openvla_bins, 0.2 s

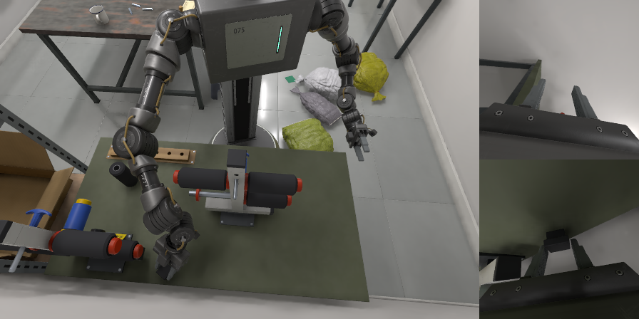R -255 376 765, -39 82 42, 81 52 -26, 45. L 515 -22 940, -5 82 -57, -9 -58 -81, 52. Base. Camera 884, 0 -45 -89

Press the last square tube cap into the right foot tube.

128 128 127 128 128 128 12 128 128 128 128 128 128 121 128 128 128
